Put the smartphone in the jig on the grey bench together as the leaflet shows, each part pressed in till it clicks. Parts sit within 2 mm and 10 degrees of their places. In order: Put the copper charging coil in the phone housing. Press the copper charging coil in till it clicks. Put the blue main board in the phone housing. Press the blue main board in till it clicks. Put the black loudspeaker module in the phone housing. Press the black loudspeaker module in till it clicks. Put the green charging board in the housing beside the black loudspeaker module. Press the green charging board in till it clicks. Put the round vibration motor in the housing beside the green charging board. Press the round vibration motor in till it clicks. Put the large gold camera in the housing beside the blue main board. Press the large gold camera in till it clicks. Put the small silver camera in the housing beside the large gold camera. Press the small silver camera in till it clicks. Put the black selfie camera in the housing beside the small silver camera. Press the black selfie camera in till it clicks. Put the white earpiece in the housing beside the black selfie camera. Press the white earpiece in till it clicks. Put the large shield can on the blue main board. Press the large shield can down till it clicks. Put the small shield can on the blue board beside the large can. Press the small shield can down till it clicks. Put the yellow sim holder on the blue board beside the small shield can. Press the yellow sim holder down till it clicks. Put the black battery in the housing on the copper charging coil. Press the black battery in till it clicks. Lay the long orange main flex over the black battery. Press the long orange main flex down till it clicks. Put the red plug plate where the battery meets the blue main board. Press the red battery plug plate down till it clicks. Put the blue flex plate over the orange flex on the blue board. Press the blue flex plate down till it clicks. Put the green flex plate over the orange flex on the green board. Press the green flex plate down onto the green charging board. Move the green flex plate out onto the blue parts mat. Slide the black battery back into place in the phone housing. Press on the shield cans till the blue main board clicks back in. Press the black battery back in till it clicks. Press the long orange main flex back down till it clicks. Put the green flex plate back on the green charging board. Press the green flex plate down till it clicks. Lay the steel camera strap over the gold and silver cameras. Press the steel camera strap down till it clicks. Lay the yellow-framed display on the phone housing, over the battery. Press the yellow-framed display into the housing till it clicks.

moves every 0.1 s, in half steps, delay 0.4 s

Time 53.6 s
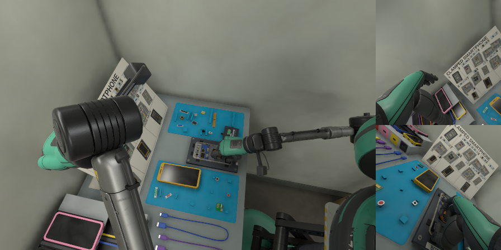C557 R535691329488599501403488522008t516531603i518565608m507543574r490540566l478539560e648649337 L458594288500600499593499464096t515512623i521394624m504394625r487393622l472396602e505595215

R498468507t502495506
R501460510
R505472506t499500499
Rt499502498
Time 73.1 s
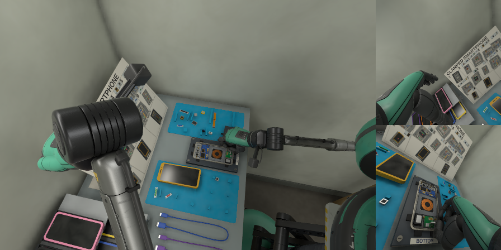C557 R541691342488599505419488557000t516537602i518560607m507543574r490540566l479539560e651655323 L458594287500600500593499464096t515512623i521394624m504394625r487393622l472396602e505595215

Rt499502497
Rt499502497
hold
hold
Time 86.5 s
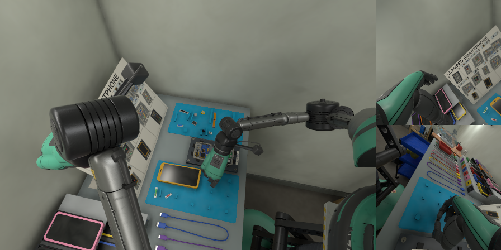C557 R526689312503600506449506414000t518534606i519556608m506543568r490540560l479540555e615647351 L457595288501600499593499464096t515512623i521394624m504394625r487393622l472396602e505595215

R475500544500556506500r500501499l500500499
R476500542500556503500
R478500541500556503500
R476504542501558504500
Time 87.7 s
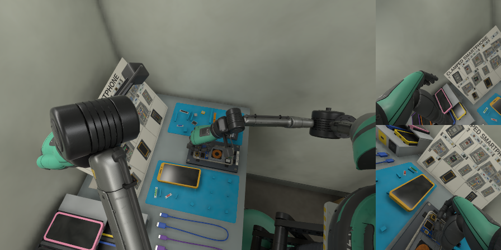C557 R511687338499600497401499514001t517534607i519555608m506544565r490542558l478541552e619653344 L457595288501600499593499464096t515512623i521394624m504394625r487393622l472396602e505595215

hold
hold
hold
R499504499500498500500
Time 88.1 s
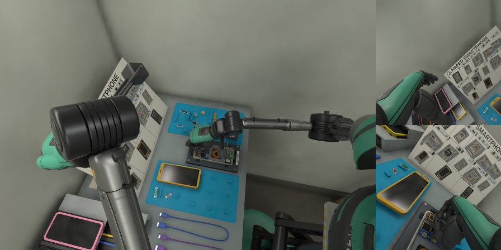C557 R510689340498600499402499522001t517534607i519555608m506544565r490542558l478541552e619654343 L457595288501600499593499464096t515512623i521394624m504394625r487393622l472396602e505595215

R499508499500496500500
R500510500
R500508500t501504498i501497499
Rt500501499i500499499
Rt500499500i500501500
Rt500498500
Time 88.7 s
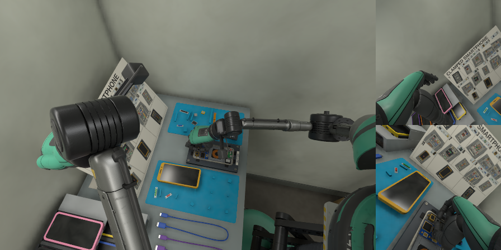C557 R510690340499600498402499520001t517534607i519555608m506544565r490542558l478541552e619654343 L457595288501600499593499464096t515512623i521394624m504394625r487393622l472396602e505595215

Rt500497501i500501500
Rt500499500
Rt500501500i500501500
R500494500
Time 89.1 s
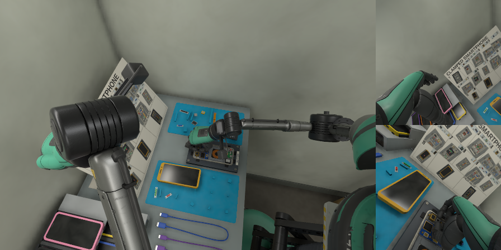C557 R510691340499600498402499520002t518534607i519556608m506544565r490542558l478541552e619654342 L457595288501600499593499464096t515512623i521394624m504394625r487393622l472396602e505595215

R501488501
R501482507i500502500m500499503r500500502l500499502
R503484513m500500506r500498503
R502490511t500501500m500500506r500499506l500499505
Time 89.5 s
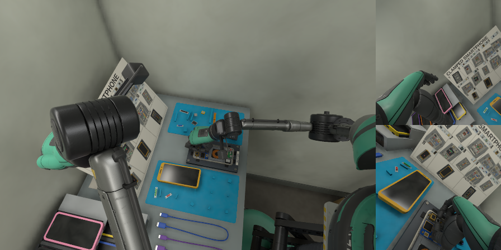C557 R510691339499600498402499520003t518533607i519557608m506544565r490542558l478541552e619654342 L457595288501600499593499464096t515512623i521394624m504394625r487393622l472396602e505595215

Rm500500506
Rm500500502r500500504
Rm500500502l500500502
R499500499500500503500m500500502r500500502
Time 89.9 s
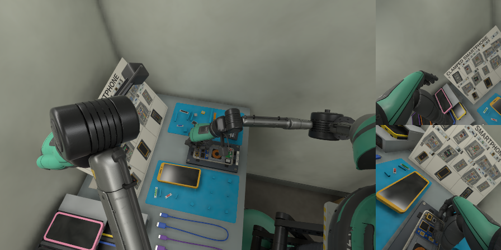C557 R510688341499600499402499520003t518533607i519559608m506544569r490540560l478540554e619653344 L457595288501600499593499464096t515512623i521394624m504394625r487393622l472396602e505595215

R488504495502500511500
R479510492504500520500l501500501
R483514493503500516500
R495518497
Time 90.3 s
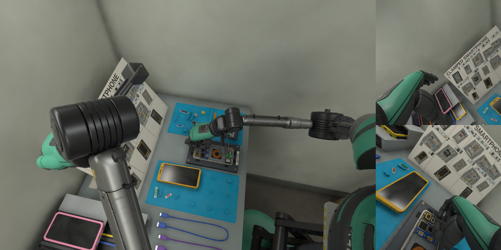C557 R510687342498600499402499520003t518534607i519560608m506544573r490540565l478540558e619653344 L457595288501600499593499464096t515512623i521394624m504394625r487393622l472396602e505595215

R499520499l500499501
R500524500
R500528500
R499534501
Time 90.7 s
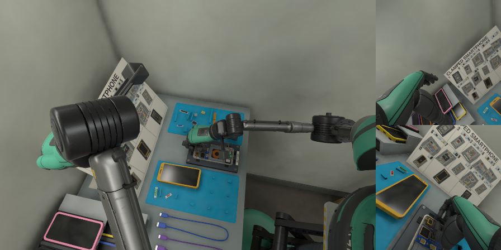C557 R507690340488599500403489520002t518534607i519560608m506543574r490540566l479540559e621655341 L457595288501600499593499464096t515512623i521394624m504394625r487393622l472396602e505595215

hold
R497528503
R497506503t501497506
R497484503t502497507
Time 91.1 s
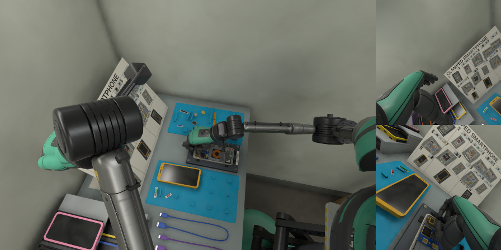C557 R507691340487599501403487520001t517536603i519560608m506543574r490540566l478539560e621655341 L458594288500600500593499464096t515512623i521394624m504394625r487393622l472396602e505595215

R498468507t502496507
R501460510
R504470507t499500499
Rt499501497
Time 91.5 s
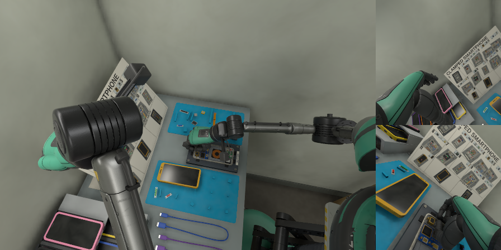C557 R507690340488599501403488520001t517536605i519560608m506543574r490540566l478539560e621655341 L458595288501600499593499464096t515512623i521394624m504394625r487393622l472396602e505595215

hold
hold
hold
hold
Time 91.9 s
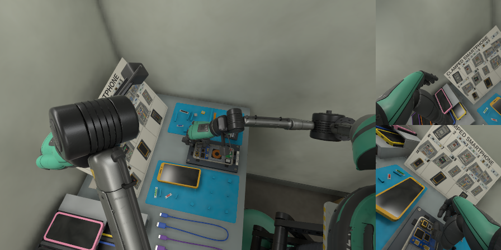C557 R507684342488599500403488520004t518533609i519560608m506543574r490540566l478539560e620654343 L457595288501600499593499464096t515512623i521394624m504394625r487393622l472396602e505595215

R504498507497510500500t500499500i499502500
R509498516493524498500
R514500528486540496500
R519500537482552495500
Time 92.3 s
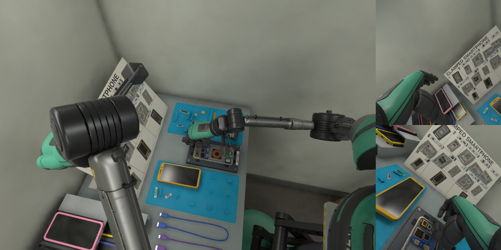C557 R507685342488599500403488520003t518534607i519560608m506543574r490540566l478539560e620653343 L457595288501600499593499464096t515512623i521394624m504394625r487393622l472396602e505595215

R523500541479558497500
R523500541480558499500
R523500541480558502500
R522500540481560503500
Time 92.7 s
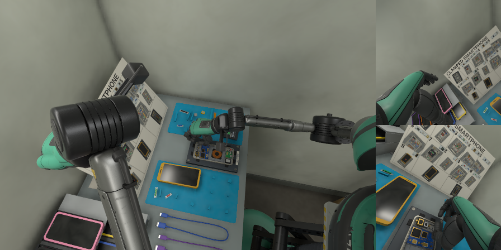C557 R509684346490599495409493541005t518533607i518561608m506544574r490540566l478539560e620655341 L457595288501600499593499464096t515512623i521394624m504394625r487393622l472396602e505595215

R523506538481558506500
R523510538483556507500
R520512535485552508500
R518512529488544508500
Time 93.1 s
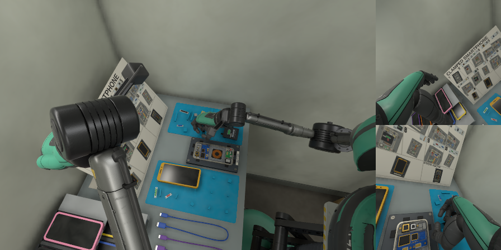C557 R514685355485598484434502575005t518533607i518561608m506544574r490540566l478539560e620659335 L457595288501600499593499464096t515512623i521394624m504394625r487393622l472396602e505595215

R512510519493530507500
R506508510497518503500
hold
hold
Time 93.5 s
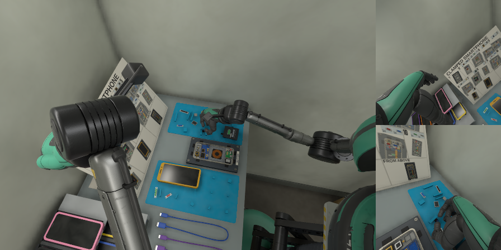C557 R518687362473594480468511594005t518533607i518562608m506544574r490540566l478539560e619663328 L457595288501600499593499464096t515512623i521394624m504394625r487393622l472396602e505595215

hold
hold
hold
R499504499504506502500
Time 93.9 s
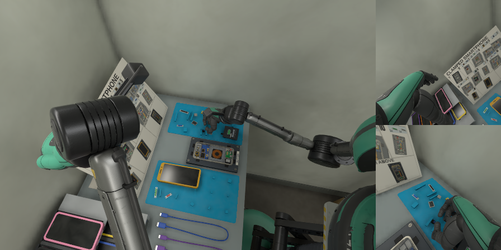C557 R519688364469593481479513597005t518533607i518562608m506544574r490540566l478539560e619664325 L457595288501600499593499464096t515512623i521394624m504394625r487393622l472396602e505595215

R496510498508514503500
R495516497514520504500
R495518497517522504500
R496514496513518502500
R497508497507510502500
R499510499
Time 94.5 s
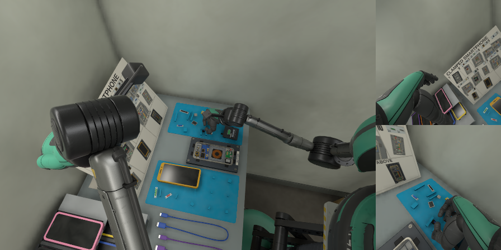C557 R518689364467593485483510598005t518533607i518562608m506544574r490540566l478539560e619665323 L457595288501600499593499464096t515512623i521394624m504394625r487393622l472396602e505595215

R500514500500502500500t500503500i500497500
Rt500505500i501495500
R500502500i501495500
Ri501495500
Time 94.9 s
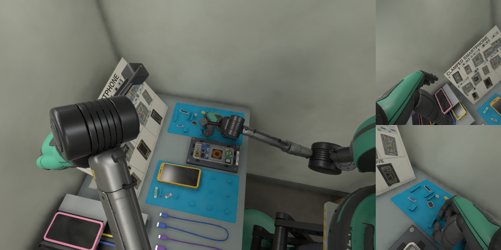C557 R517692364464593498495501600005t518533607i518562608m506544574r490540566l478539560e618666319 L457595288501600499593499464096t515512623i521394624m504394625r487393622l472396602e505595215

Ri500495500
Rt500498499i500498499
Rt500501497i500497497m500500497r500500497l501501498
hold
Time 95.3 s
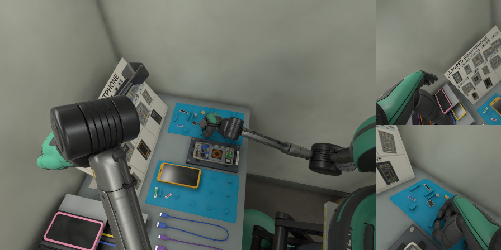C557 R517694364464593498496501600000t518537607i519557608m506544574r490540566l478539560e618667319 L457595288501600499593499464096t515512623i521394624m504394625r487393622l472396602e505595215

R500498500t501505498i501496498m500500497r500500497l501500497
R501492499m500500497r500500497l500500497
R501484499500498500500m500500497e502496511
R499476496500490497500m500500497r500500497l500500498
